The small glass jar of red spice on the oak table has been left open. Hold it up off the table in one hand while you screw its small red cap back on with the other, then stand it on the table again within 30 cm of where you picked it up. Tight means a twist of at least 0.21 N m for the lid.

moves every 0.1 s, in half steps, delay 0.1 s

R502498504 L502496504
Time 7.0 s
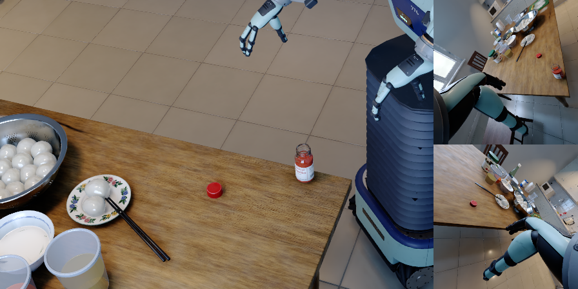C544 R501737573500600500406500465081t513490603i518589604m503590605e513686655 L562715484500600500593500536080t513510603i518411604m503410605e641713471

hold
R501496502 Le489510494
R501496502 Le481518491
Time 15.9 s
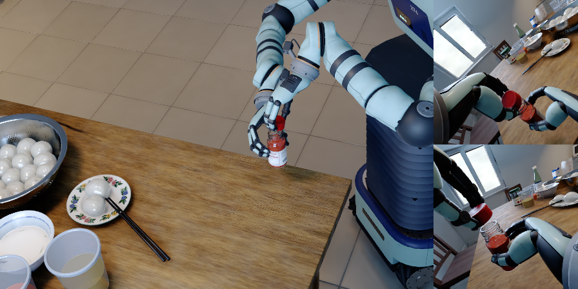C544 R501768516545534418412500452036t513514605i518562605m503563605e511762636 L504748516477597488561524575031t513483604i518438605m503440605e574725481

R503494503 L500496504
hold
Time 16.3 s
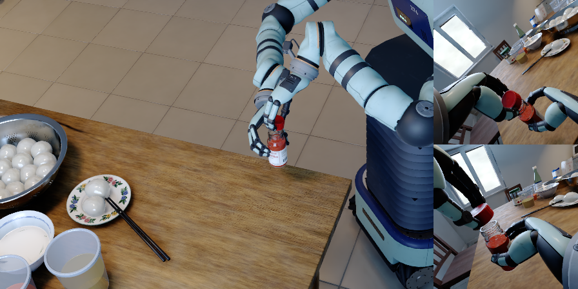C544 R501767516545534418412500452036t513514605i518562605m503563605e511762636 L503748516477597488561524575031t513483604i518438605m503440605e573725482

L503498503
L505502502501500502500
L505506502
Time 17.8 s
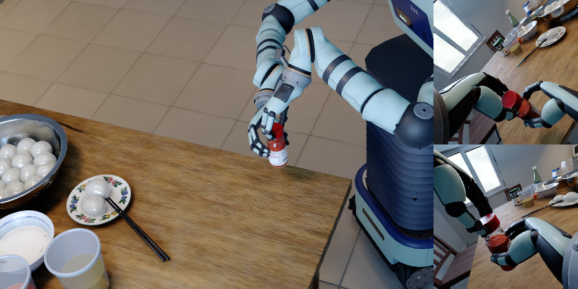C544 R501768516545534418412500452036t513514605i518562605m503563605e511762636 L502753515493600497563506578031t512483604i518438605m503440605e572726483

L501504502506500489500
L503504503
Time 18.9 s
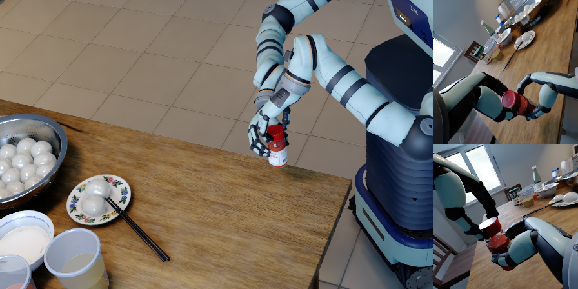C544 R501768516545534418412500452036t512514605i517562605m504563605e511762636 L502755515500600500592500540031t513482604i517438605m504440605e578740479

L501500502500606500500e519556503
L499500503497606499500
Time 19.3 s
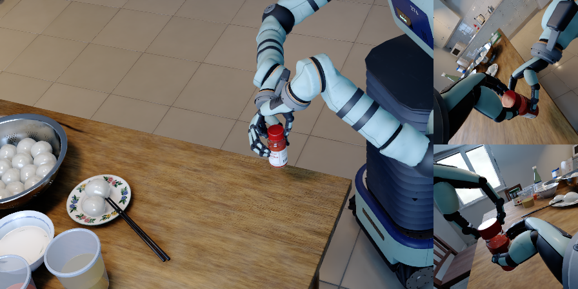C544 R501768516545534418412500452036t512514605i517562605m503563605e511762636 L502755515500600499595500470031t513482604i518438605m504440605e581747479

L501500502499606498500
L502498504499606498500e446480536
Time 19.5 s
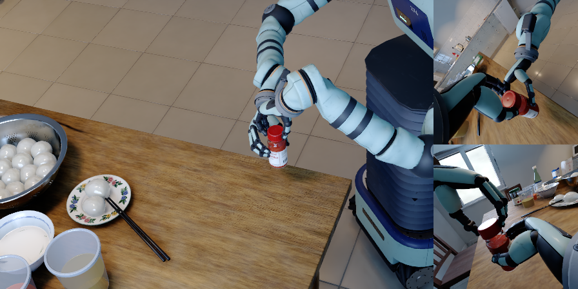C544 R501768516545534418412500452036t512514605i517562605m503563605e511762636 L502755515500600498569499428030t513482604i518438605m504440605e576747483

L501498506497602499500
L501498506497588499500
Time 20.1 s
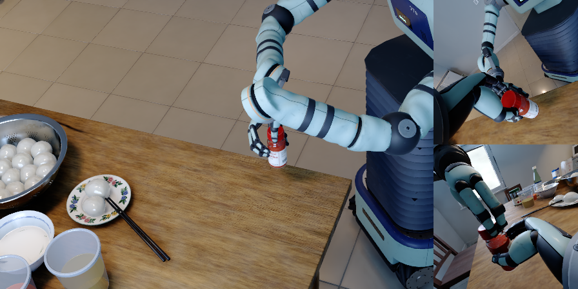C544 R501768516545534417412500452036t511514605i517562605m503563605e511762636 L502755515499600498494498400031t513482604i518438605m504440605e565739490

Rt506532490
Rt505531491i500481495 Lt501477493i499516496m500508498
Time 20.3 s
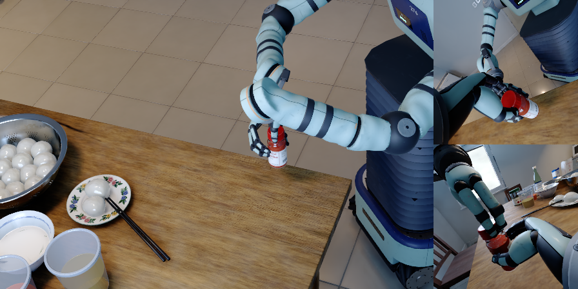C544 R501768516545534417412500452036t511514605i517562605m503563605e511762636 L502755515499600498494498400031t513482604i518438605m504440605e564739490

Rt505529491i500482495m500490497 L503498503497496499500t500492498i500506499m500503499
Rt504527492i501483495m500491497 L503498503497494499500t500501500i500499500m500499500
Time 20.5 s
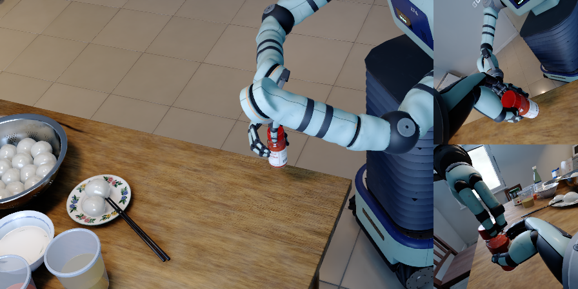C544 R501768516545534418412500452036t512514605i517562605m503563605e511762636 L502755515499600498494498400031t512483604i518438605m504440605e565739490

Rt504526493i501484496 L503498501500494500500t500501500
Rt504525493i500484496m501492498 Lt500501500i500498500m500498500
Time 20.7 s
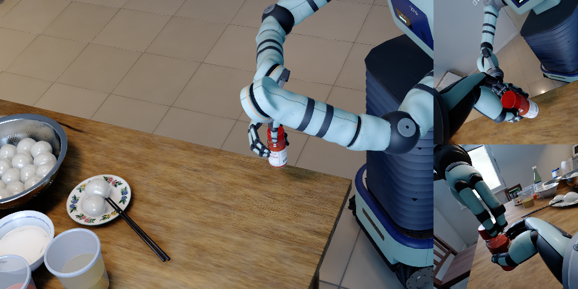C544 R501768516545534418412500452036t512514605i517562605m503563605e511762636 L502755515499600498496498400034t512485604i518437605m504439605e565739490

R502496504t504525494 L503498501500494500500t500501500i500498500m500498500
Rt503524494i499485496 L502498504500492500500t500506500i500494500m500494500
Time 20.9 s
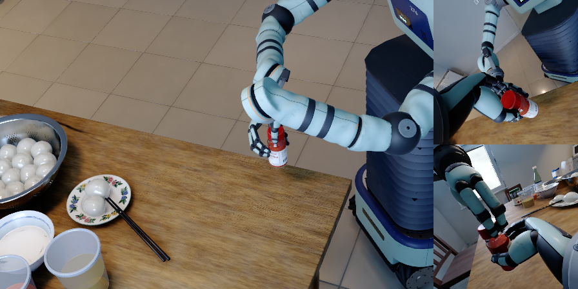C544 R501768516545534418412500452036t513514605i518562605m503563605e511762636 L502755515499600498497498400036t512485604i518436605m504437605e565739490

L502498504500492500500t501511500i500489500m500489500
L503496501500486500500i500491500
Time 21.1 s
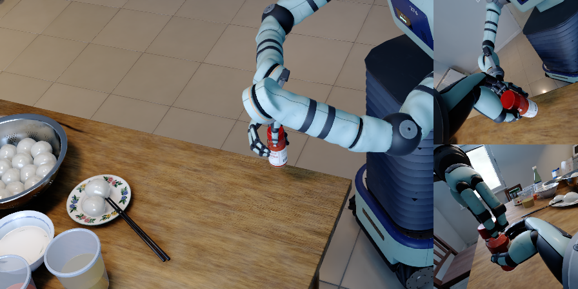C544 R501768516545534418412500452036t513514605i517562605m503563605e511762636 L502756515499600498500498400042t512488604i518433605m504434605e566740489

L503496501501466502500t500505500i500496500
L503496503501446502500e523534487
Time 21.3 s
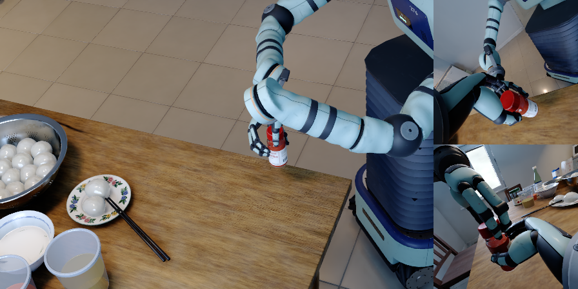C544 R501768516545534418412500452036t513514605i517562605m503563605e511762636 L502756515499600498509498400055t513495604i518426605m504427605e568742488

L503496501501426502500
L503498501501410502500
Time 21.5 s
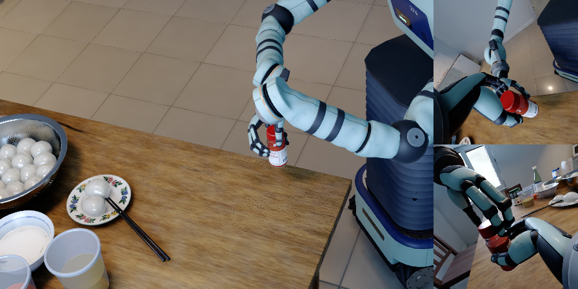C544 R501768516545534418412500452036t513514605i517562605m503563605e511762636 L502755515500600498533498405056t513495604i518426605m504426605e572746485

L504498500501404502500e544526476
L503496501502404504500
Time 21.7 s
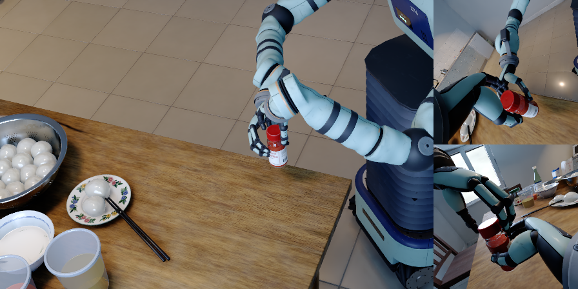C544 R501768516545534418412500452036t513514605i517562605m503563605e511762636 L502756515500600498557498418056t513495604i518426605m504426605e575747483

L503496503502404504500
Rt501523494 L503496503502404504500e514486487
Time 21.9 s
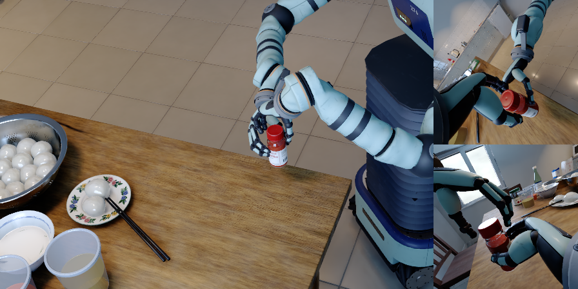C544 R501768516545534418412500452036t513514605i517562605m503563605e511762636 L502756515500600498588499453056t513495604i518426605m504426605e581748479

L503496503502404504500
L502496504502402504500
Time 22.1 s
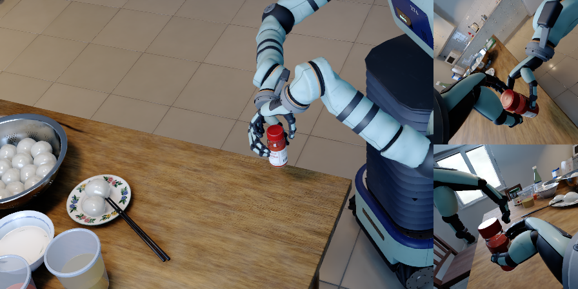C544 R501768516545534418412500452036t513514604i517562605m503563605e511762636 L502756515499600498599501488056t512495604i518426605m504426605e581745478

L502496504503402501500e467456510
L504494505503402501500
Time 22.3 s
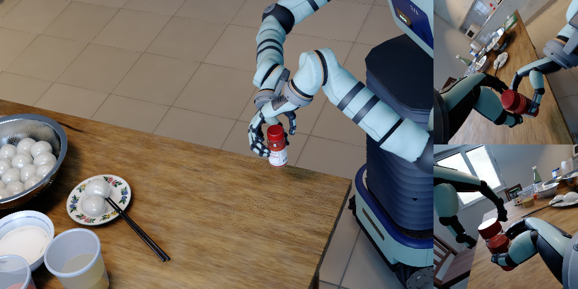C544 R501768516545534418412500452036t513514604i517562605m503563605e511762636 L502756515499600498597501526056t512495604i518426605m504426605e578739479

L502494505501402502500
L502494504501404502500
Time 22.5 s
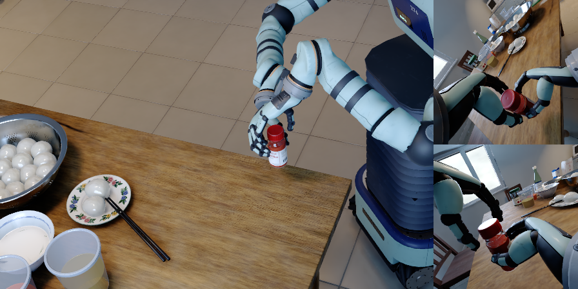C544 R501768516545534418412500452036t512514604i517562605m503563605e511762636 L503756515499600499581502559056t512495604i518426605m504426605e573731482

L502494504501418502500e457404537
L502494504499436503500e467406539
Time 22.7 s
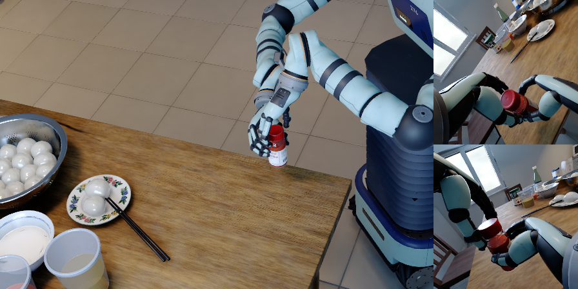C544 R501768516545534418412500452036t512514604i517562605m503563605e511762636 L502756515498600499555502583056t512495604i518426605m504426605e569720485

L503494501499462503500
L503494501500486500500
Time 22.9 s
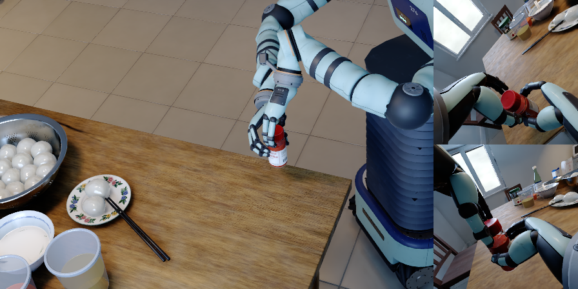C544 R501768516545534418412500452036t512514604i517562605m503563605e511762636 L502756515498600498536503593056t512495604i518426605m504426605e567713488

hold
L503496501
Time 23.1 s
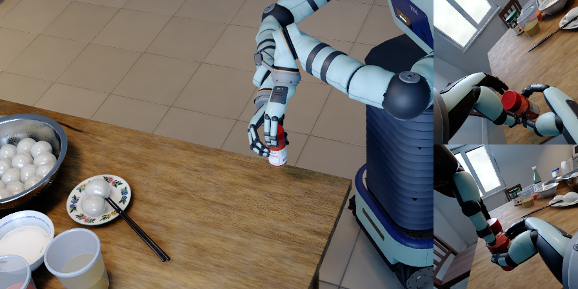C544 R501768516545534418412500452036t512514604i517562605m503563605e511762636 L502756515498600498533503594056t512495604i518426605m504426605e567713488

Lt500495500i500503500m500503500
Lt500493500i500505500m500505500
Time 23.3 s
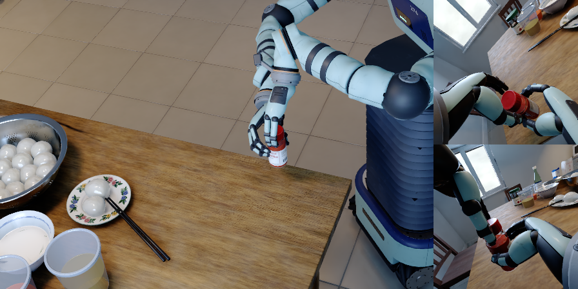C544 R501768516545534418412500452036t512514604i517562605m503563605e511762636 L502756515498600498533503594056t513495604i518426605m504426605e567713488

Li500505500m500505500
Lt500495500i500505500m500505500
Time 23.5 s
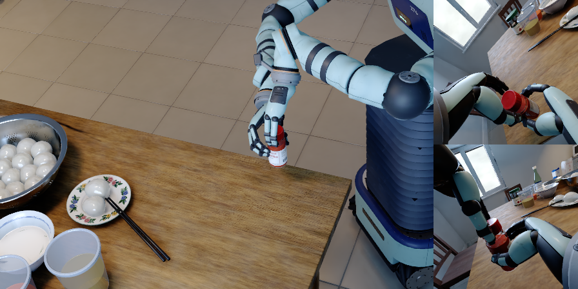C544 R501768516545534418412500452036t512514604i517562605m503563605e511762636 L502756515498600498533503594048t513490604i518430605m504430605e567713488

Lt500496500i500505500m500505500
Lt500496500i500505500m500505500
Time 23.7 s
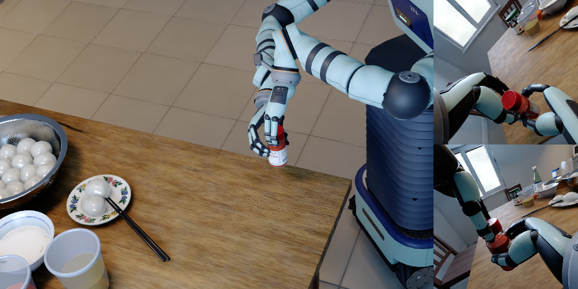C544 R501768516545534418412500452036t512514604i517562605m503563605e511762636 L502756515498600498533503594043t513488604i518432605m504432605e567713488

Lt500496500i500505500m500505500
Lt500496500i500505500m500505500
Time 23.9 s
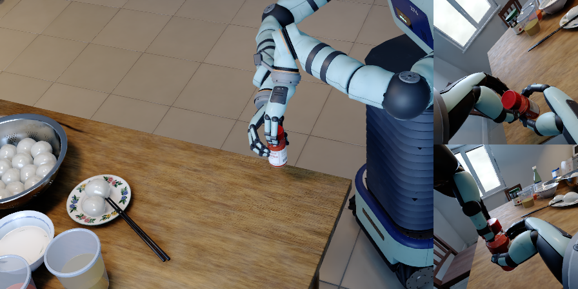C544 R501768516545534418412500452036t512514604i517562605m503563605e511762636 L502756515498600498533503594038t513486604i518436605m504435605e567713488

Lt500501500i500501500m500505500
Lm500505500
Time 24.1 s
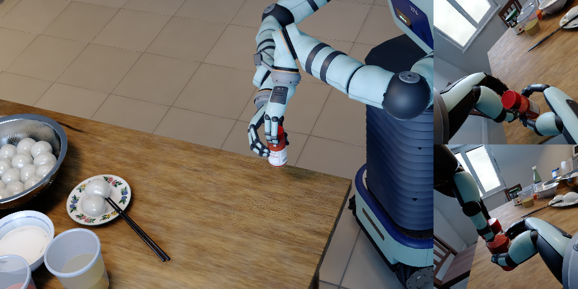C544 R501768516545534418412500452036t512514604i517562605m503563605e511762636 L502756515498600498533503594036t512486604i518437606m504438605e567713488

Lm500505500
Lt501495500i500503500m500501500
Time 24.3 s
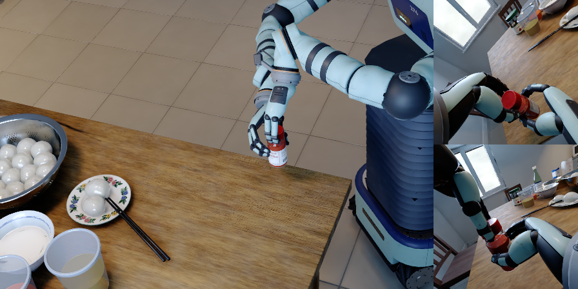C544 R501768516545534418412500452036t512513604i517562605m503563605e511762636 L502756515498600498533503594036t512487604i518437606m504441605e567713488

Lt501486498i499508499m500502499
Lt501483497i499510498m500503498
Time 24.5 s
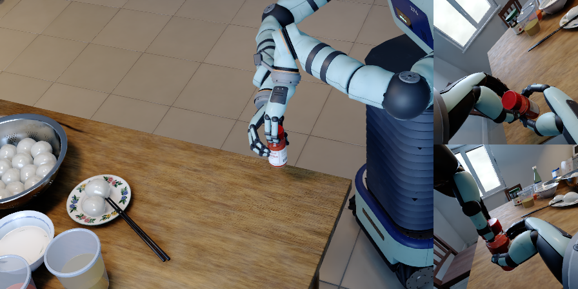C544 R501768516545534418412500452036t512513604i517562605m503563605e511762636 L502756515498600498533503594034t513486604i518438606m504441606e567713488

Lt501484497i499510498m500505498
Lt502482496i500512497m500506498
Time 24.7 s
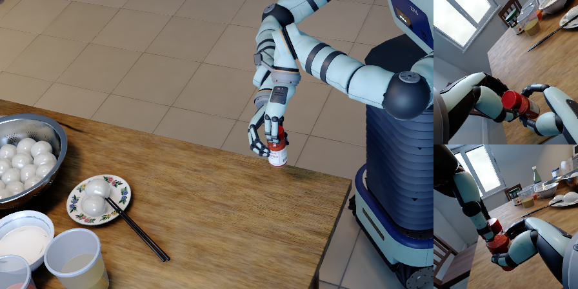C544 R501768516545534418412500452036t512514604i517562605m503563605e511762636 L502756515498600498533503594032t512484604i518438605m503441605e567713488

Lt502479495i500514496m500507498
Lm500506498
Lt502477494i499515496m500508498
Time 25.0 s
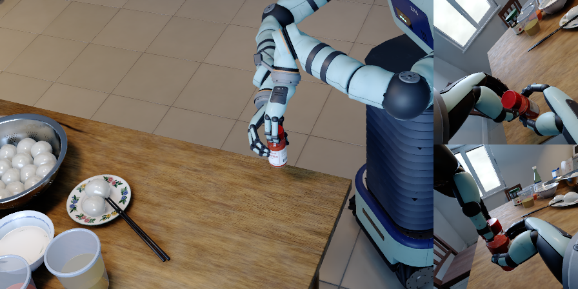C544 R501768516545534418412500452036t512514604i517562605m503563605e511762636 L502756515498600498533503594031t512484604i518439605m503442605e567713488

Rt503527493i500483496m500491498 L502496504500504500500t503477494
Rt504531491i500481495m500490497 L502496504500528500500e514520483
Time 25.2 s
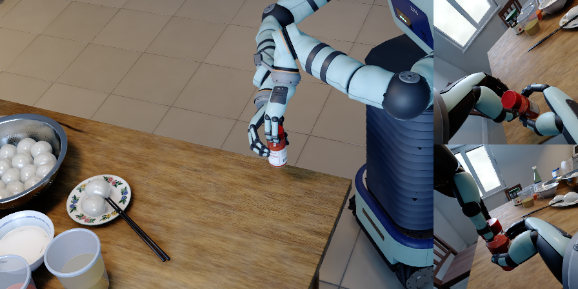C544 R501768516545534418412500452036t512514604i517562605m503563605e511762636 L502756515498600498535503594031t512484604i518439605m503442605e567713488

Rt504532490i500480494m500489497 L503498501500554500500
L503498501500580500500
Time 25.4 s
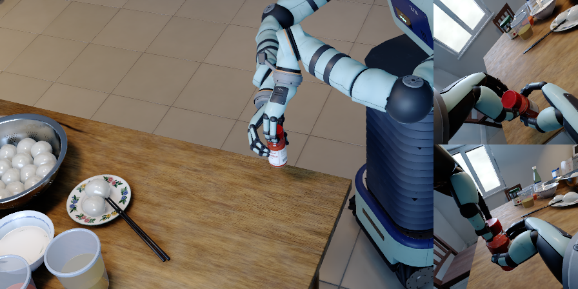C544 R501768516545534418412500452036t512514604i517562605m503563605e511762636 L502756515498600498553503585030t513484604i518439605m503443605e571717484

L503498501499598498500t501475493i499517496
L503498501497604499500t501472491i499519494m501508497
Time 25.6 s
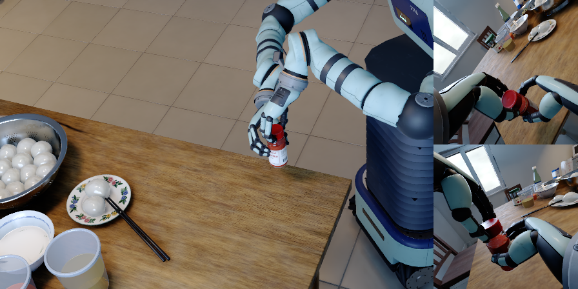C544 R501768516545534418412500452036t512513604i518561605m503562605e511762636 L502756515499600499580502560030t514484604i517439605m503443605e576725479

L503498501498606501500t501469490i500521494m501509497
L501498502500606500500i500522493
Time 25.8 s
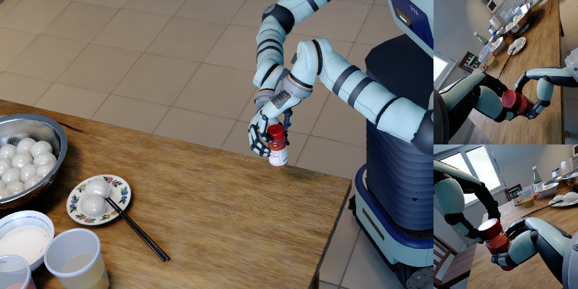C544 R501768516545534418412500452036t512513605i518561605m503562605e511762636 L502756515498600498597502523030t514483604i517438605m503443605e582731476

L501498502500606500500m501510496
L501498502500606500500e503542503
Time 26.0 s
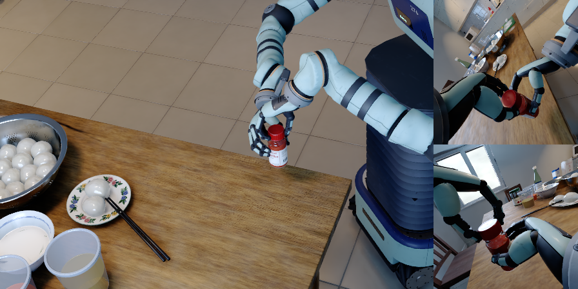C544 R501768516545534418412500452036t512513605i518561605m503562605e511762636 L502756515498600498598502483030t513483604i518439605m503442605e586735474

L499498503499604498500
L499498503499596498500
